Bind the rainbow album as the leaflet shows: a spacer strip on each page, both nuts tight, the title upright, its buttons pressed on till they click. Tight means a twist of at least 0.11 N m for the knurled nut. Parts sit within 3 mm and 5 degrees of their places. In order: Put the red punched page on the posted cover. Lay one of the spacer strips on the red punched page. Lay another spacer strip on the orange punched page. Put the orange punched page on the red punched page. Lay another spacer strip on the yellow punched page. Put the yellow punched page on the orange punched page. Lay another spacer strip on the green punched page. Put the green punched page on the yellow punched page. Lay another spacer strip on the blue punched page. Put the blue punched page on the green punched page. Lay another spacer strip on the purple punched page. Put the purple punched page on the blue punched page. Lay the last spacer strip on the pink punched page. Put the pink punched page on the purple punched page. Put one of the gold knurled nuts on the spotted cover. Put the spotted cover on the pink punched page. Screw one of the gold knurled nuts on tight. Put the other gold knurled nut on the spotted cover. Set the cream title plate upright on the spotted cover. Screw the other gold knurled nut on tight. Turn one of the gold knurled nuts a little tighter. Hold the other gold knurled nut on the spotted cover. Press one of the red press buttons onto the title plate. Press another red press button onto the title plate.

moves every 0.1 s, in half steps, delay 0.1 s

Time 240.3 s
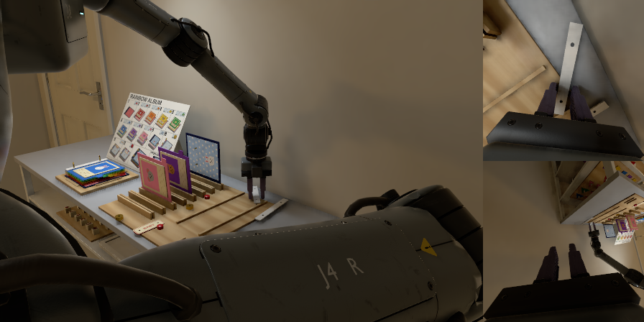C520 R545579370517548586402500519023e478521267 L511636539499600502600501502029e463512508

L500502500
hold
hold
hold
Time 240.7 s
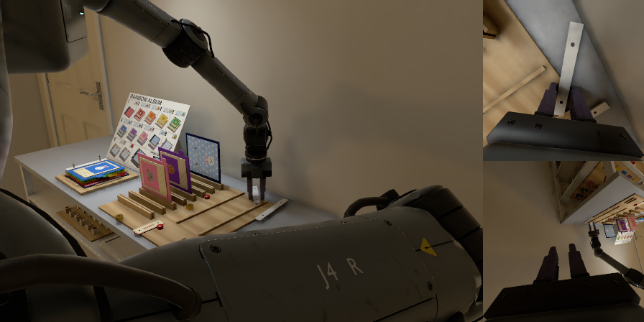C520 R544579370517548586402500519023e478521267 L511637539499600502600501502029e463513508

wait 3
L498498502
hold
L500500500
hold
L500502498498500500496
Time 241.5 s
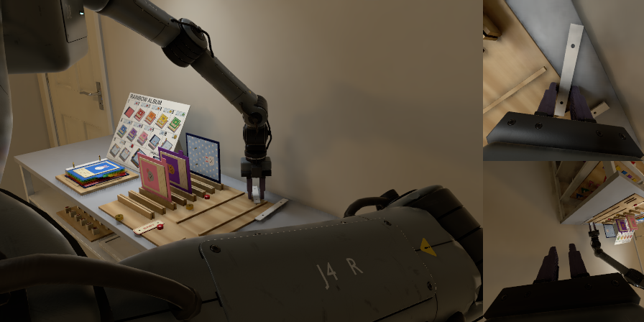C520 R544579370517548586402500519023e478521267 L511637539499600502600501502029e463513508

L500500500
hold
hold
hold
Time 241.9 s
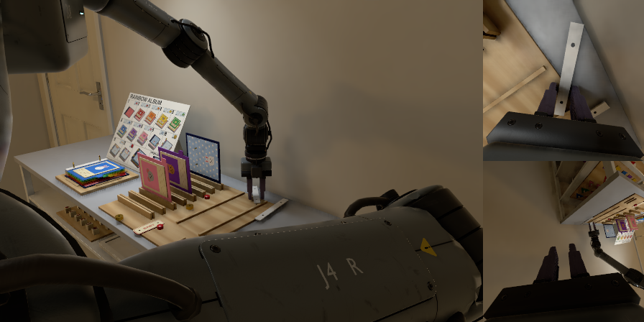C520 R545579370517548586402500519023e478521267 L511637539499600501600501502027e463513508

L500500500500500500496
hold
L500500500500500500496
hold
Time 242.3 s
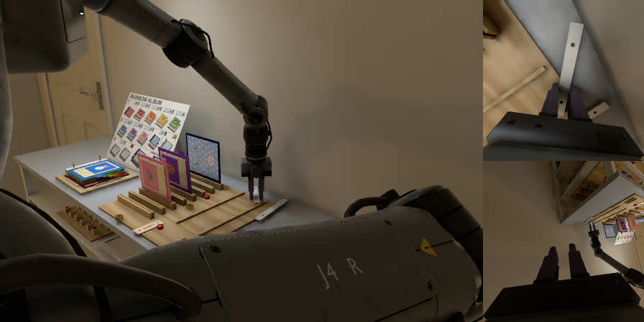C520 R545579370517548586402500519023e478521267 L511637539499600501600501502020e463513508

hold
hold
L500500500500500500496
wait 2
L500492500
L498482498
L496474496
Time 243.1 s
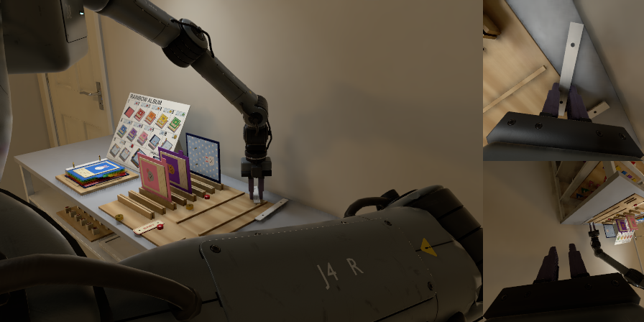C520 R544579370517548586402500519023e478521267 L511635539499600501600501502019e463511510

L495470492
L495462484
L494454476
L491446469500498500500
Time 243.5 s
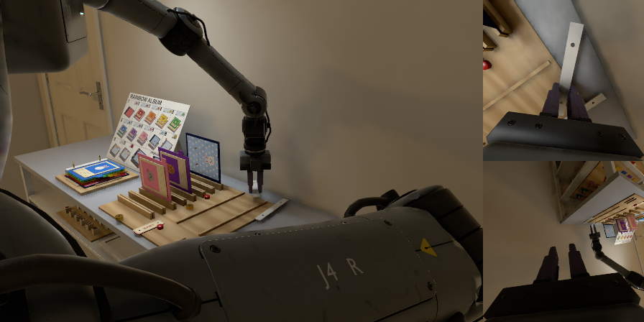C520 R545579370517548586402500519023e478521267 L510628536499600501600501502019e458502518

L490442459500496500500
L494446452498490500500
L498452450498484500500
L504458448498478500500
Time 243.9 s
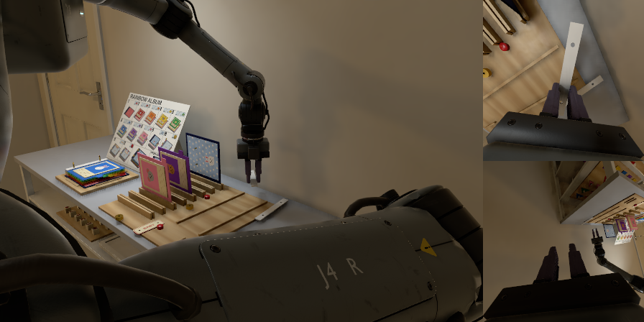C520 R544579370517548586402500519023e478521267 L508615527500600501600500508019e451494524

L506464447498472502500e500482504
L507468445498470502500e506486501
L507470445500468500500e504492500
L508468447500468500500e504494500
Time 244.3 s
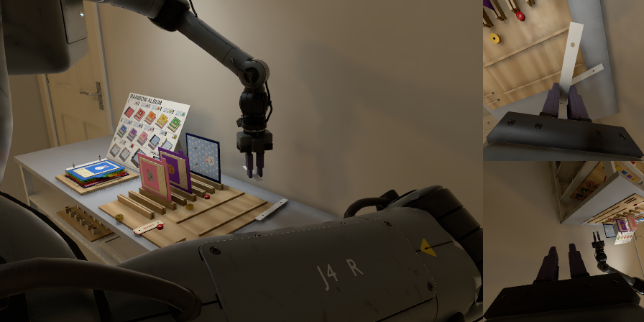C520 R545579370517548586402500519023e478521266 L509607515499600500596500529019e451491525

L508468447498468500500e506492497
L506468447498468500500
L507468445498468500500
L506472447498468500500
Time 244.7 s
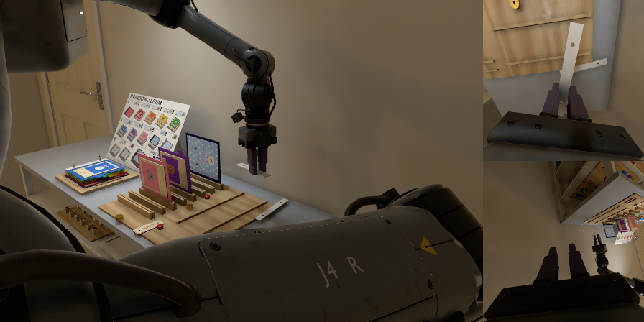C520 R545579370517548586402501519023e478521267 L511600503500600500586500552019e453489524

L506472449498468500500
L506474451498468500500
L506476451498468500500
L502482456498468500500
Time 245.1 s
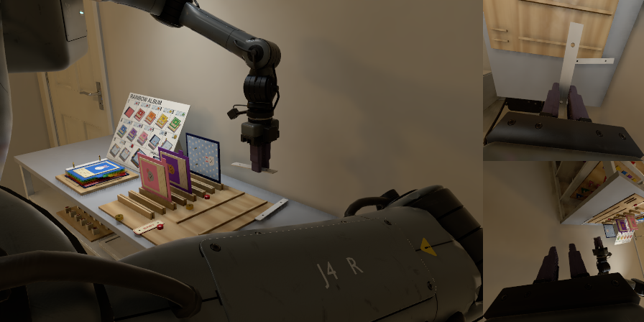C520 R545579370517548586402500519023e478521267 L512594492500600498570501571019e455490523

L500488458500470498500
L498494458500470496500
L498496458498468496500e510502495
L497496460498468496500
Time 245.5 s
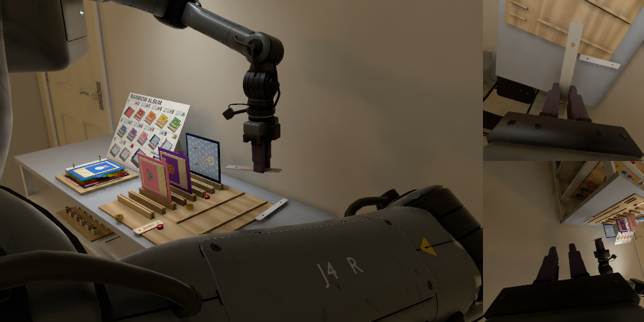C520 R545579370517548586402500519023e478521267 L511591482503600498551500586019e457491522

L497494462500468498500
L495496462500468498500
L495496462500468496500
L495494462498468496500
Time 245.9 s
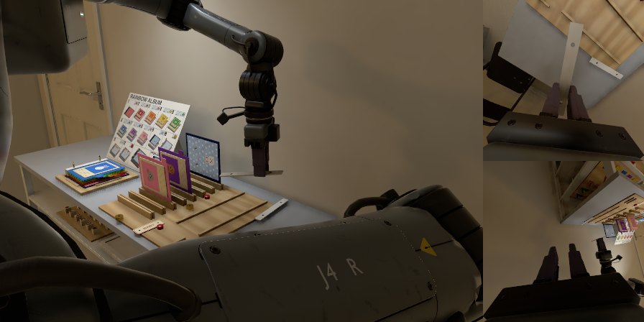C520 R545579370517548586402500519023e478521267 L510590474506600499527500596019e459493520

L497494462498468496500
L497496464500468496500
L495496464500470498500
L495496464500470498500
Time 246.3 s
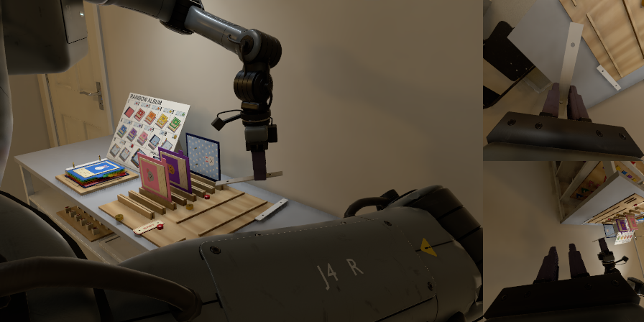C520 R544579370517548586402500519023e478521267 L509589465509600500503500600019e462495517

L495496464500470496500
L497496468498474496500
L498496474498478498500e517500487
L498498482500484498500e517494488
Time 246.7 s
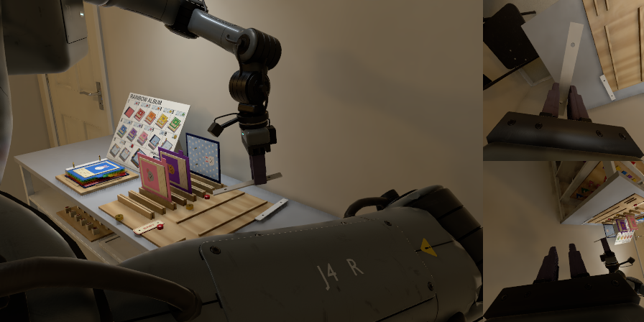C520 R544579370517548586402500519023e478521267 L508588458511599501481501598019e466496514

L499498490500492500500e511492493
L500500496500496500500e506494497
hold
hold
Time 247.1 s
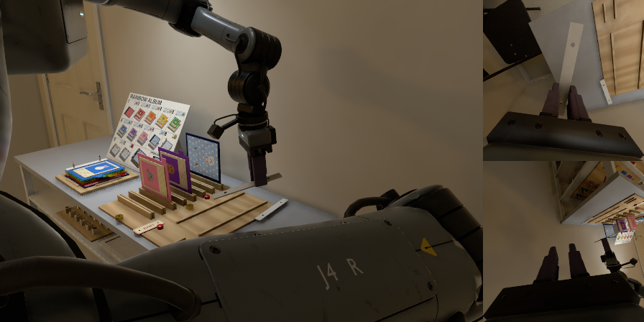C520 R545579370517548586402500519023e478521267 L508588456512599502475501597019e468495513

hold
B499502504
B497505514
B494509527
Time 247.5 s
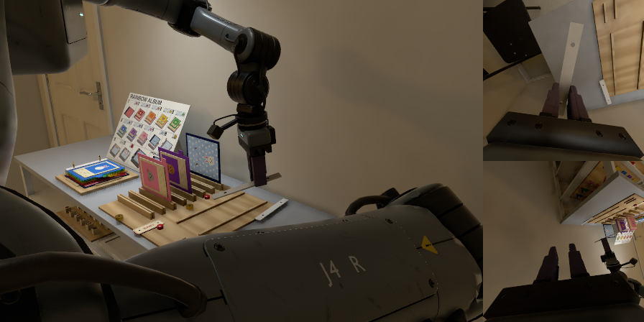C520 R544579372516548586402501518023e479521268 L506588458512599502473501596019e465495515

B491514541
B489518553
B487521562
B486522568
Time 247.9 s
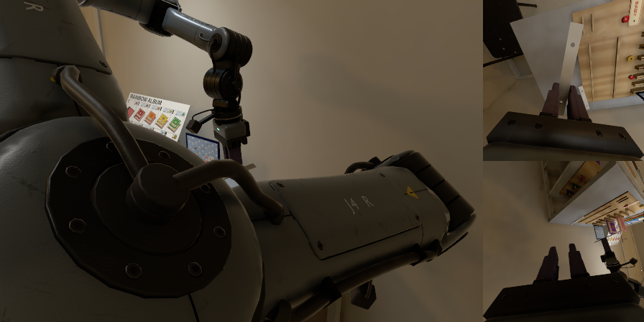C520 R538579398502548588400501502023e490521285 L488588476511599504459501591019e437495526

L498500500 B485523570
B485523570
B485522566
B487519559
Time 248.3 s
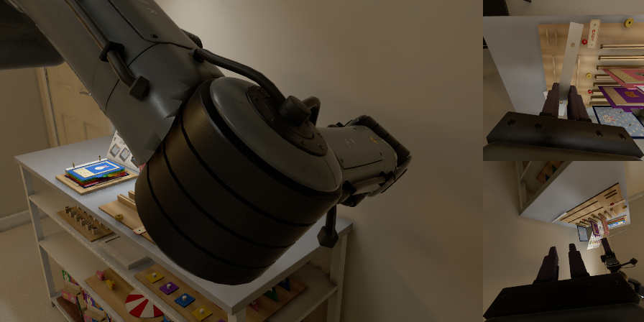C520 R524579431483548586402500481023e501521310 L457588496510599506440501580019e398495534

B489516550
B492512538
B495508524
B499504511
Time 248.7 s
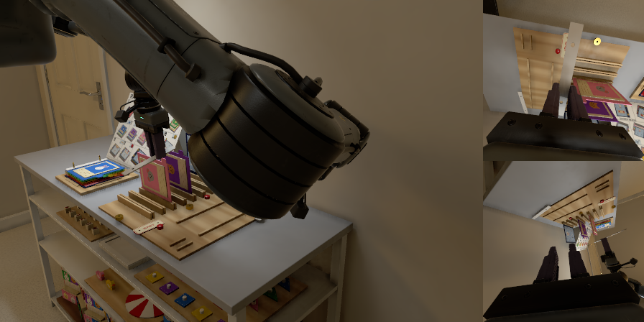C520 R512579447473548583405500469023e505521324 L438588504509599507431501572019e375495534

B502504509
B505509520
B508517536
B511524550
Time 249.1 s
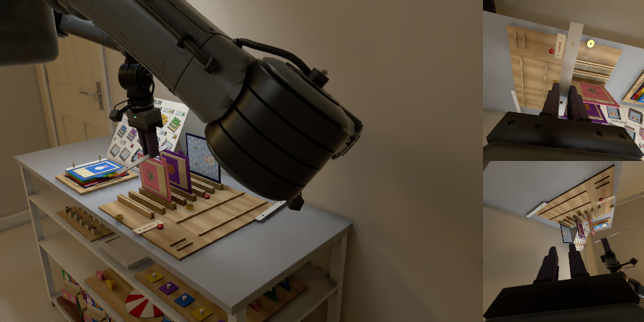C520 R510579455469549582407501464023e507521330 L433588508509599508428501569019e370495535

B513529560
B515532565
B515533567
B514532566
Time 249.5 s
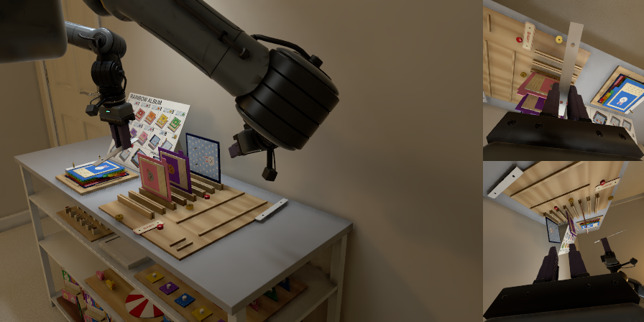C520 R489579494452548573416501445023e513521373 L403588530507599510414501552019e333495542

B512528560
B510523549
B507518537
B504511522
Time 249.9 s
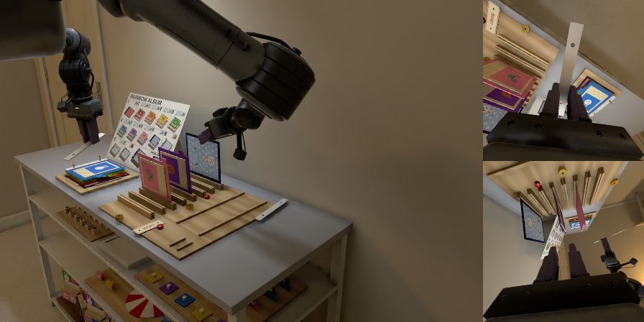C520 R470579516442548566425500434023e512521398 L380588539506599510408501539019e312495542

hold
hold
hold
hold
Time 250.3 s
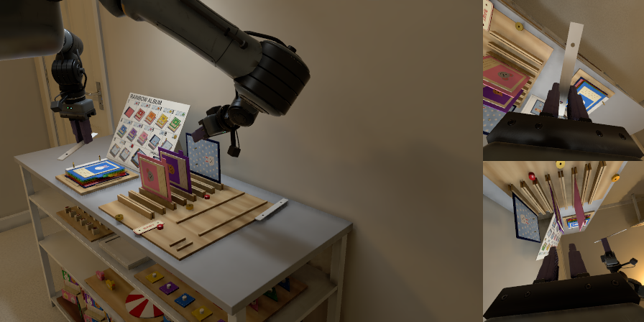C520 R467579519441548564427500432023e511521405 L376588540506599510407501537019e305495541

hold
hold
R499516508500498500500
R494536519500496500500
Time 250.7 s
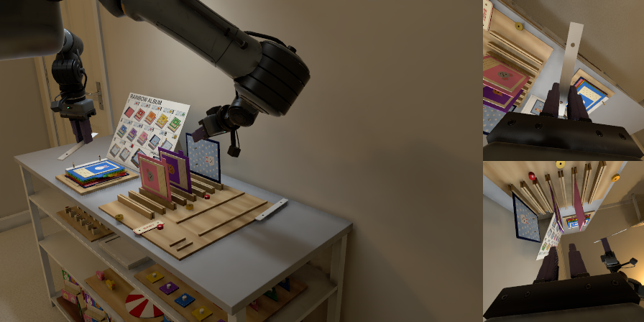C520 R467580520440548564427500431023e511522406 L376588540506599510407501537019e305495541

R490546527500494500500
R492552529500494500500
R490554527500494498500
R486552525
